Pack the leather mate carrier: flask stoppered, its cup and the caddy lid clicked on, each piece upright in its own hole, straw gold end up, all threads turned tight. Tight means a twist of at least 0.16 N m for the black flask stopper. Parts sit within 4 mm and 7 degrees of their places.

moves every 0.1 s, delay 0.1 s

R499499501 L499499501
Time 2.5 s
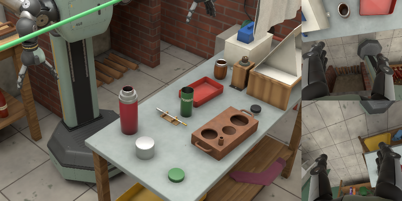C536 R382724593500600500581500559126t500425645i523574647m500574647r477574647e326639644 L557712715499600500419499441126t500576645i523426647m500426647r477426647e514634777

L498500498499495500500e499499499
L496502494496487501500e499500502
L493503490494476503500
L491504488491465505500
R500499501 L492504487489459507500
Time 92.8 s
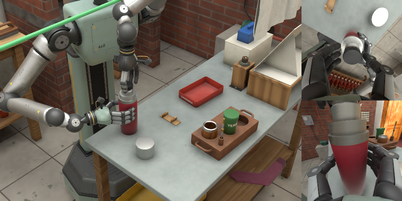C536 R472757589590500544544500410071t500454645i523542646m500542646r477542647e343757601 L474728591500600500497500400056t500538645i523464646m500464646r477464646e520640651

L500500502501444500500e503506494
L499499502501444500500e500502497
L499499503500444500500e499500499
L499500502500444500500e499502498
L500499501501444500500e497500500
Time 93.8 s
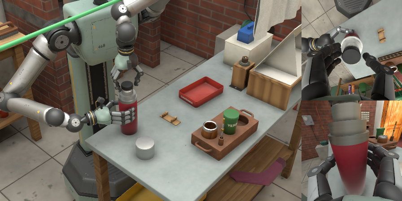C536 R472757589590500544544500410071t500454645i523542646m500542646r477542647e343756601 L473728591500600500592500539056t500538645i523464646m500464646r477464646e521642649

L500499501501445501500e498500499
L500499501501452501500
L501499501500462500500
L500500501500479500500
L500500501500492500500
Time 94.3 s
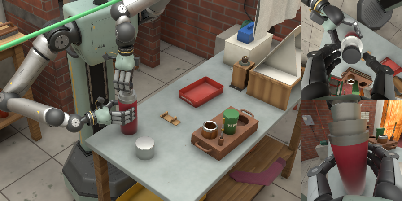C536 R472757589590500544544500410071t500454645i523542646m500542646r477542647e343756601 L473728591500600500525500597056t500538645i523464646m500464646r477464646e522643648

hold
L500499502
Lt500498500i500501500m500502500r500502500
Lt500495500i500505500m500505500r500505500
hold
Lt500495500i500505500m500505500r500505500
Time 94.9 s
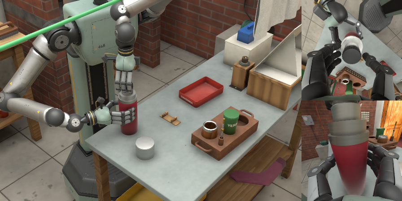C536 R472757589590500544544500410071t500454645i523542646m500542646r477542647e343756601 L473728591500600500518500598052t500536645i523467646m500466647r477467646e522644647

Lt500495500i500505500m500505500r500505500
Lt500495500i500505500m500505500r500505500
Lt500495500i500505500m500500501r500505500
Lt500501500i500504500m500499500r500505500
Lt500501500i500504500r500505500
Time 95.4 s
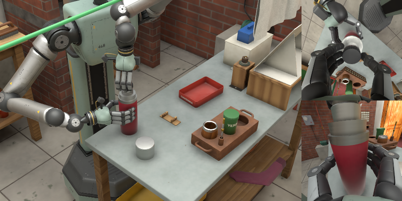C536 R472757589590500544544500410071t500454645i523542646m500542646r477542647e343756601 L473728591500600500518500598044t500531645i523473646m500469647r477473646e522644647

Li500504500r500505500
Li500504500r500505500
Li500504500m500501500r500505500
Li500504500r500505500
Li500504500r500499500
Li500504500r500499500
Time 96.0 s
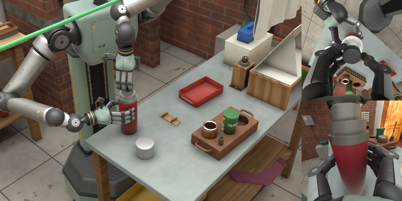C536 R472757589590500544544500410071t500454645i523542646m500542646r477542647e343756601 L473728591500600500518500598046t500533645i523480646m500469647r477480647e522644648

Li500499500r500501500
Lt500490498i500504499m500506499r500507498
Lt500481495i500508497m500510498r500511497
L500499502500503500500t500480495i500510497m500510498r500511497
L500499502500516500500t500481495i500510497m500511498r500511497e497495503
L500499502499531500500t500481494i500510497m500512497r500512496
L500499502499544500500t500480494i500510497
